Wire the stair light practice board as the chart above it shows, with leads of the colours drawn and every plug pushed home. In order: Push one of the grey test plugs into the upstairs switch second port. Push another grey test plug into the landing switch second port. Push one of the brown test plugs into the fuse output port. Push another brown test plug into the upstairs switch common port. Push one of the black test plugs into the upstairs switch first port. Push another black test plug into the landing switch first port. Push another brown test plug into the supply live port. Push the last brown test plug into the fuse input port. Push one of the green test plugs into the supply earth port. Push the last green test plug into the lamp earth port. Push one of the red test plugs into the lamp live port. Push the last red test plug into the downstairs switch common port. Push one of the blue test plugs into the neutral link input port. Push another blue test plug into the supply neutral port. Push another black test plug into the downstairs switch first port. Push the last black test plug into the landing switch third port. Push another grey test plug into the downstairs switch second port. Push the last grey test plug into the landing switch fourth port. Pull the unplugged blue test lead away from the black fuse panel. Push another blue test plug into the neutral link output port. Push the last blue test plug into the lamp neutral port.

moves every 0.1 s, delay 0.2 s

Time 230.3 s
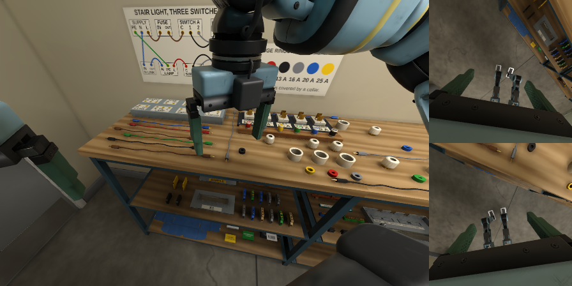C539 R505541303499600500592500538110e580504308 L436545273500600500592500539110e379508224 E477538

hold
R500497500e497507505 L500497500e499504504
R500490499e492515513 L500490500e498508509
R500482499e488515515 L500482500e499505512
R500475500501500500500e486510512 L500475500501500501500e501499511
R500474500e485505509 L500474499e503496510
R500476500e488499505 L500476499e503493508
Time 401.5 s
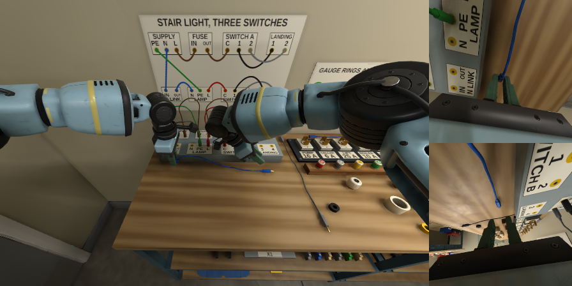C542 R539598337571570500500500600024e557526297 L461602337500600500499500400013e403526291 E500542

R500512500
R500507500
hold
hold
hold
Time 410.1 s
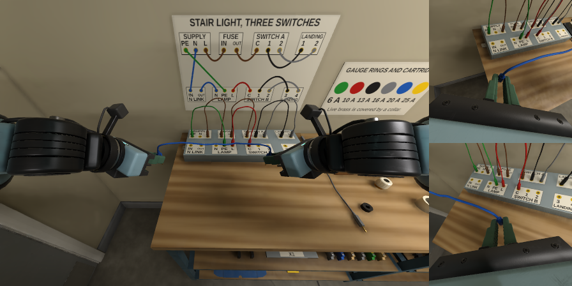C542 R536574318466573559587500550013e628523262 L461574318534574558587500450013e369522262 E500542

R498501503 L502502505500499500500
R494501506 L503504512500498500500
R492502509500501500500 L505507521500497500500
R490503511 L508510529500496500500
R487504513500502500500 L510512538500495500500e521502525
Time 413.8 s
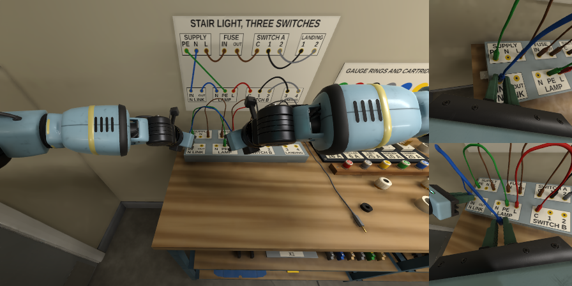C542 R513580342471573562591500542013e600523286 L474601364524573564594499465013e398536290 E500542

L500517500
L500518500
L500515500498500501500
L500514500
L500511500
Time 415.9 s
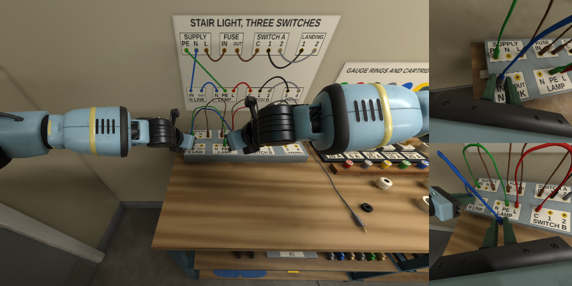C542 R513580342471573562591500542013e600523286 L473601362524573564594500465020e397534289 E500542

R494501506 L492476481
R487502513 L489474478498502501500
R480502520 L486475475496504502500e481479484
R473503527 L482480473495507504500e480479480
R468503533 L479485472493509506500
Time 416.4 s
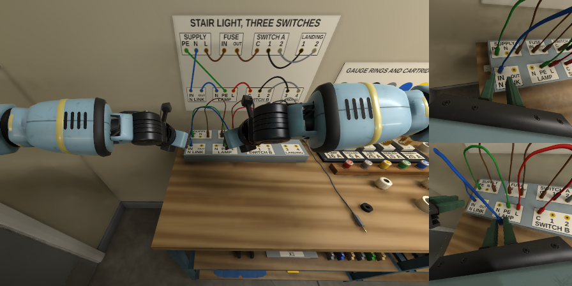C542 R509581346471573562591500542013e594524289 L469589353524574562593500464024e388527283 E500542

R466505535 L476490471491511507500
R467504536e457508513 L475491471490512507500
R471509533e460509510 L474493470490513507500
R476512531 L474493470490513507500
R481515527 L473493470490513508500
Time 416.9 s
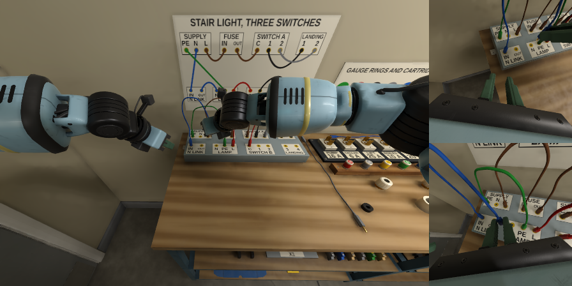C542 R492583364471573562591500542013e573528296 L457582337525585546585504447024e377520271 E500542

R486517524 L473492471490513508500e486496481
R490517520 L473492471490513508500e488496482
R493514515501500500500 L473493471490513508500e488497482
R496511510 L474494473490511508500e490502486
R498506506 L478493477492510506500e492502488
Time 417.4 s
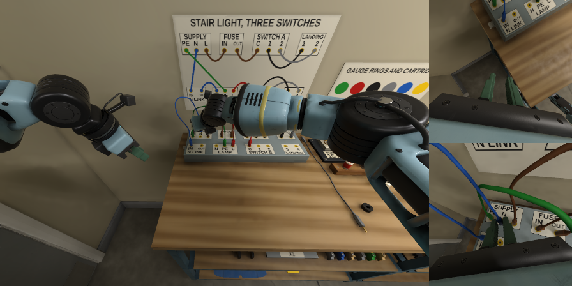C542 R484591377471573562591501542013e560537298 L442578321521595525569504428024e369519260 E500542

R499504502 L483496482493508505500e494501491
L488497488495505504500e497500495
L493499494e499498497
R500500500 L497499498499501501500e500499499
hold
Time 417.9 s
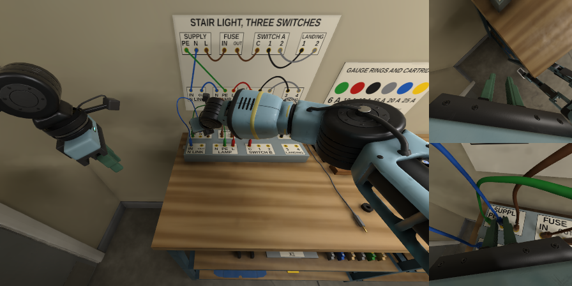C542 R483594379471573562591500542013e558538298 L433575311515598510558500418024e366519255 E500542

hold
hold
hold
R500502501500500501500
R500504501
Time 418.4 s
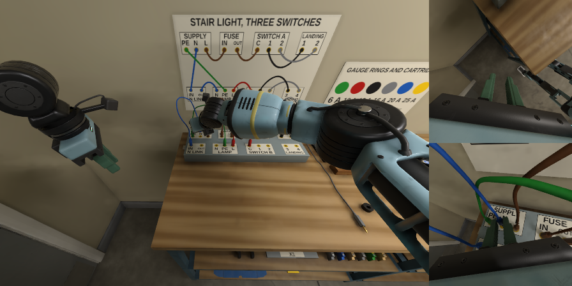C542 R483593379471573562591500542013e558538298 L432575311514598510557500418024e366519255 E500542

R500505500
R500505500
R500506500
R500506500
R500506500
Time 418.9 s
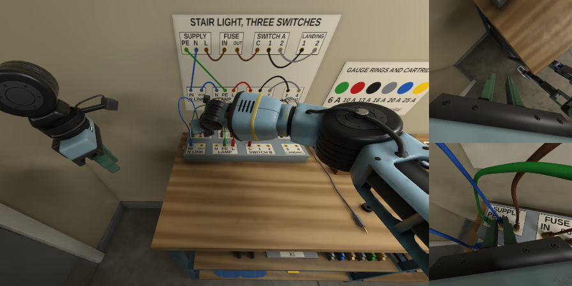C542 R483596379470573562591501542013e558540298 L432575311514598510557500418024e366519255 E500542

R500507500
R500507500500500500500
hold
L500500500
hold
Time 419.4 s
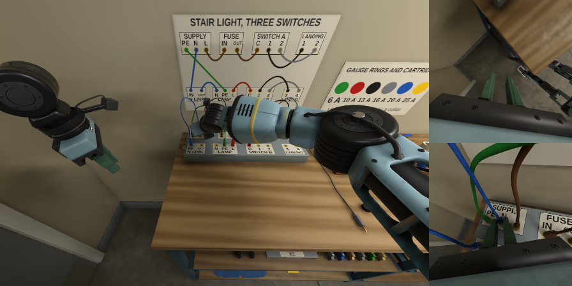C542 R483598379470572562591501542013e558541299 L432575311514598510557500418024e366519255 E500542

hold
R500506501
R500511501
R499514501
R500515501
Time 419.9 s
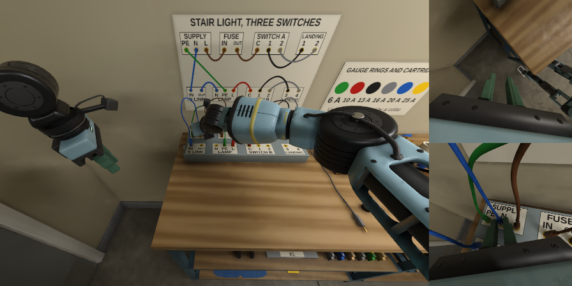C542 R483599379470572563591501542013e558542299 L432575311514598510557500418024e365519256 E500542

R500516501
R500516501
hold
R500515501
R500512501
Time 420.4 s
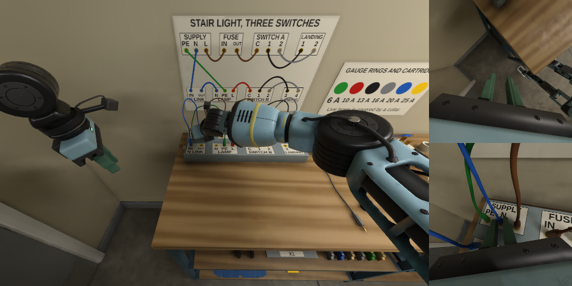C542 R482600379470570564591501542013e558543299 L432575311514598510557500418024e365520256 E500542

R500507501e496499500
R500503501
R500500501
hold
hold
